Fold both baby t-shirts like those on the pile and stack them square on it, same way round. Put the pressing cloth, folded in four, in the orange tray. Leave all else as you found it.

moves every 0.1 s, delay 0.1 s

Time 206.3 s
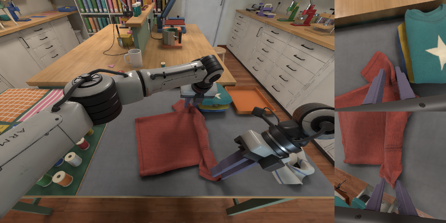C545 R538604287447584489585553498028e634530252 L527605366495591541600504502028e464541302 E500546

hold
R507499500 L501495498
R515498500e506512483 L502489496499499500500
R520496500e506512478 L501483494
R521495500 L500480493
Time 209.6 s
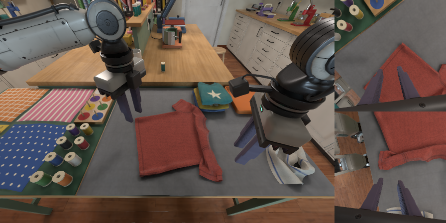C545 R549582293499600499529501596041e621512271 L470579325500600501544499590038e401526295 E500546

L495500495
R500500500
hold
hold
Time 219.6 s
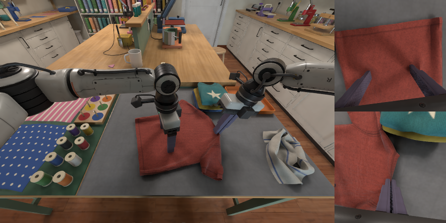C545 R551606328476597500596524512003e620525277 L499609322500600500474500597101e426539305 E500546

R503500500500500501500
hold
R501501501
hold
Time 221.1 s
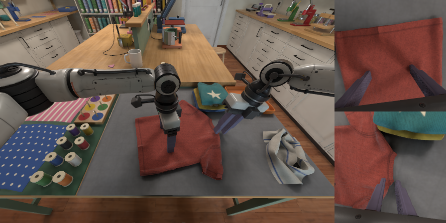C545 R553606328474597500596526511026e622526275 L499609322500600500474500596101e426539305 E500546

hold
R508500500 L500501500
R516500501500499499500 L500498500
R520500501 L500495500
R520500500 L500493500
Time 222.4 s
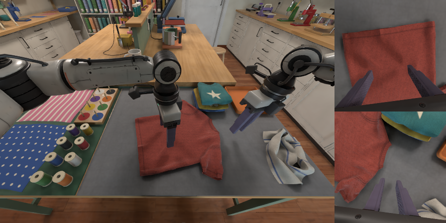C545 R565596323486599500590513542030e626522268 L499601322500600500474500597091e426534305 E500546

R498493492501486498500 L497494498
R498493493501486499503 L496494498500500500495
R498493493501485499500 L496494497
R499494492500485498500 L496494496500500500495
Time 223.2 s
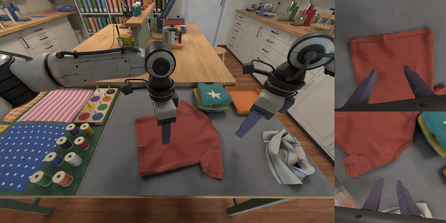C545 R564590316491600498564507577034e626521267 L495596319500600500474500597072e421532304 E500546

R498495491500485499500 L492495495
R498495491500486499500 L491495494500500500495
R497495491501486499500 L490496493
R497496491501486498503e499496500 L490496493500500500495
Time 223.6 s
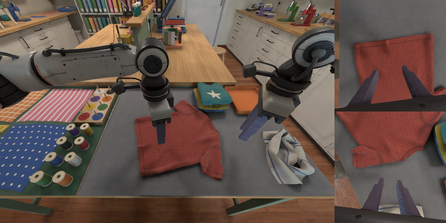C545 R563588312493600498545505589034e626520267 L491593317500600500474500597063e417531303 E500546

R496496491501485498500e499494500 L490496493
R496497490501485499504 L489497493499500501496
R496497489501486499500 L488497492
R496497490500486499500 L488497492500500500495
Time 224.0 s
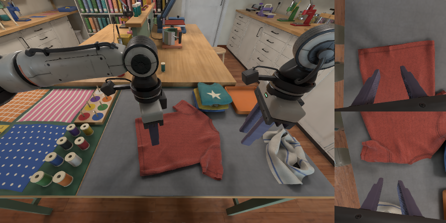C545 R561586308496600498524502597038e626519266 L487592313500600500474500597054e412531301 E500546

R495498490500485498500 L487497491
R495498489501485498500 L487498491500500500496
R495499489501486499500 L487499491
R496499491501488499500 L488499492499500500497
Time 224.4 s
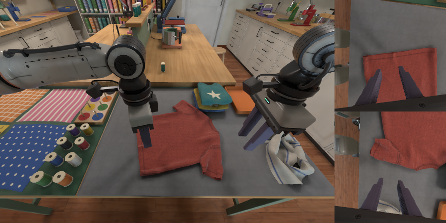C545 R559585303499600499501501600038e625518267 L481591310500600500474500597045e406531298 E500546

R496499492500489499500 L489499492
R496499493500490499503 L490500493e492497495
R497500494500493500500 L493500494
R498500495500495500500 L494500496
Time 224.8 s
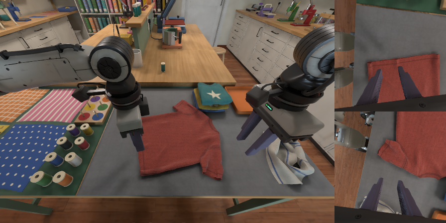C545 R557585300501600500485500599038e625518267 L477591306500600500474500597042e402530296 E500546

R499500497500497500500
R499500499 L499500500500500501497
L500500500
hold
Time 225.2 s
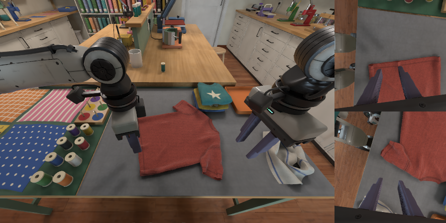C545 R557585299500600500481500598041e625518267 L475591306500600500474500597042e401530296 E500546

hold
hold
hold
hold
R495505497500499500500 L502503495
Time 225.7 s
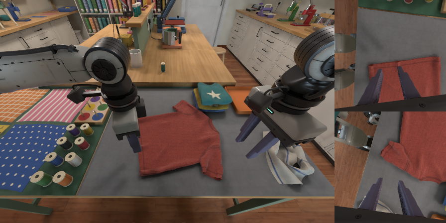C545 R557585299500600500482500598041e625518267 L475591306500600500474500597039e401530296 E500546

R490510493e496497505 L505506489500500499497
R487514489500498500500 L507509485
R485515488500497500500 L508510484500501500500
R485516488 L509510483
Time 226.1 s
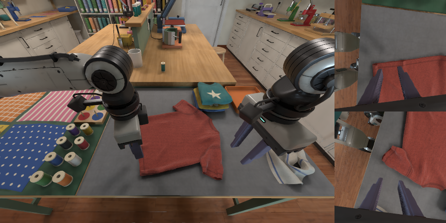C545 R551590295501600500478500598041e622517271 L478594300500600500474500597036e403531297 E500546

R485517488500498500500 L509511483500500500496
R484517487 L508511483
R484516488500498501500 L508510482
R486514490500498501500 L508509485
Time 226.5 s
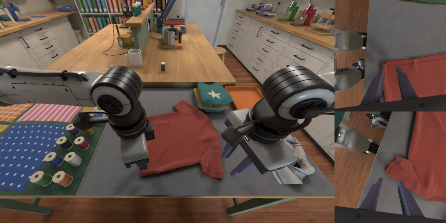C545 R545598289501600500476500597041e618518278 L482598292500600500474500597032e407534299 E500546

R489511491500498501500 L507508488
R493506495 L503504493
hold
L500500500
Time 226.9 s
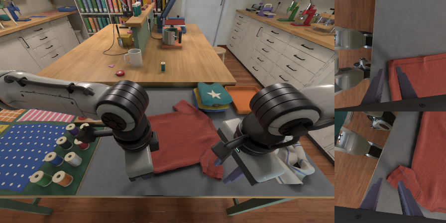C545 R542601287500600500474500597041e615518281 L484601289500600500474500597032e409535300 E500546

hold
R500501500 L500501500
R500505500 L499505500
R500509500 L498509500
R499511499 L498511500
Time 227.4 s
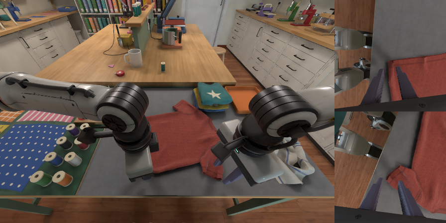C545 R541603287500600500474500597041e615520281 L483603289500600500474500597032e409536300 E500546

R499511499e496501504 L498511500e497503499
R499510499 L498511500
R499509500 L498510500
R500506500 L498507500
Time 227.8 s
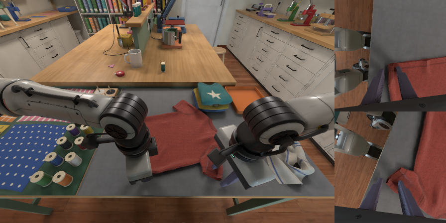C545 R541608287500600500474500597041e614521283 L482608289500600500474500597032e408538300 E500546

hold
L500500500
R500500500
hold
R500501500 L500501500
R500502500 L500502500
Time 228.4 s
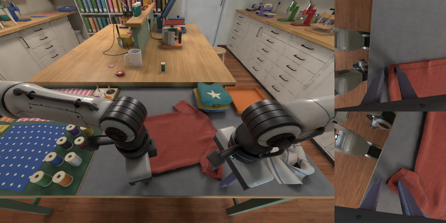C545 R541608287500600500474500597041e614521283 L482608289500600500474500597032e408539299 E500546

L500503500
L500503500
R500501500 L500503500
R500502500
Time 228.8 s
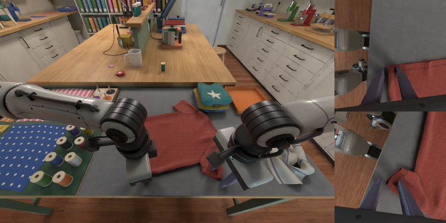C545 R541609287500600500474500597041e614522283 L482609289500600500474500597032e408539300 E500546

hold
hold
R500501500
R500502500
L500502500
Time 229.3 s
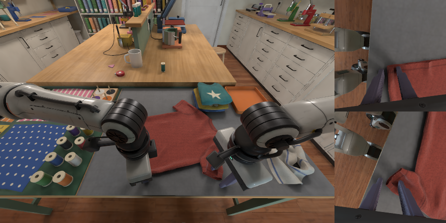C545 R541609287500600500474500597041e614522283 L482609289500600500474500597032e408539300 E500546

R500501500499500499495 L500502500500501500496
R500502501
R499502502499500500489 L500501501499500500493
R499502503 L500501502
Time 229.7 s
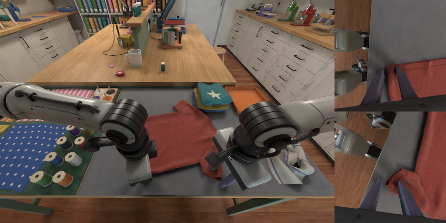C545 R541609287501600500474500597040e613522284 L482609289500600501475499597032e408539300 E500546

R499502503500500500494 L499502502499500499496
R499502504 L499502502
R500502503499500500493 L500502502500500500495
R499502504 L499502503
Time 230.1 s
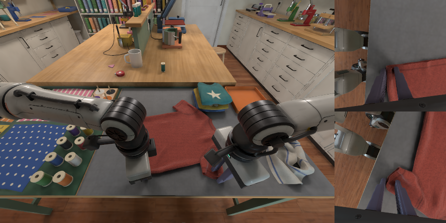C545 R541609289500600500474500597018e613522284 L482609290501600500475500597017e407539299 E500546

R500502503500500500495 L499502502500500500497
R499502504 L499502503
R499502504500500500493 L499502502499500500493
R499502505500500500494 L499503504499500500493
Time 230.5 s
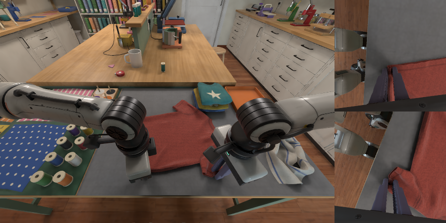C545 R540609290500600500474500597005e612522285 L482609291500600501475499597005e407539299 E500546

R499503505500501500495 L499503504
L499503504
R500502504500500500500
hold
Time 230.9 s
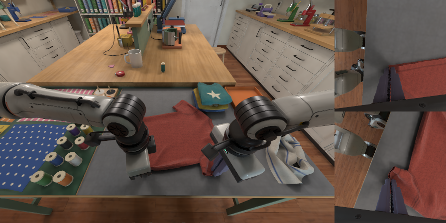C545 R540609291500600500475500597004e612522285 L482609292501600500475500597004e406539299 E500546

hold
hold
R500499503499500500500 L499501502
R499495505498500499500 L499500503498500500500
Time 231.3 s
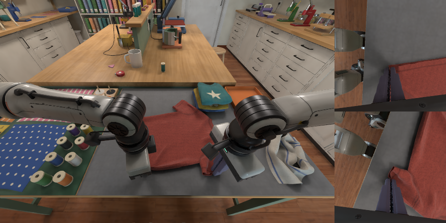C545 R540609291500600499474501597003e612522285 L481609292501600500475500597004e406539299 E500546

R499491506497500499500 L499498503496500499500
R499488507497500499500 L499495502496500499500
R498487510496500499500 L499494502495500499500
R497486512495500499500 L499494504494500498500
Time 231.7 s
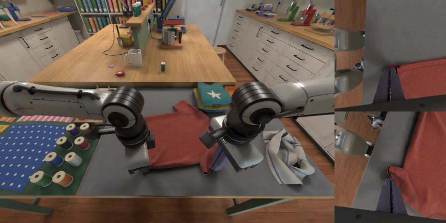C545 R539604294502600494474506596003e610520286 L481607293502600493475507597003e405539298 E500546

R496486514495500499500 L499494505494500498500
R496487516495500498500 L499494504494500498500
R496489518495500498500 L499494505494500498500
R495490519495500499500 L499495506494500499500
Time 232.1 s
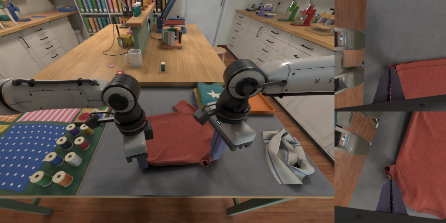C545 R537598301504599486475514596003e606518289 L481605295505599484475517595003e403540297 E500546

R496492520495500499500 L498495506494500499500
R496493521496500498500 L498496505494500498500
R495495521496500498500 L498497506494499498500
R494496522495500499500e481499511 L498497506494500499500
